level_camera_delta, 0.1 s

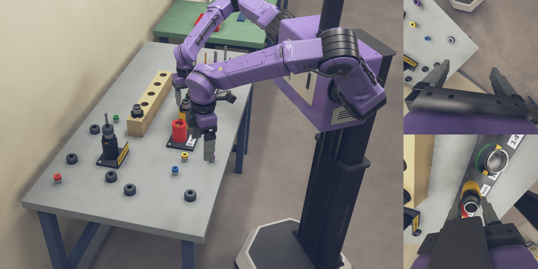R -52 996 1563, -1 100 0, 93 1 36, 48. L 13 805 1033, 0 100 0, 33 0 -94, 94. Base. Camera 1125, 1 60 80, 100 -1 0

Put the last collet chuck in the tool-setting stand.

R476467496500497500500 L501500500 B500500500
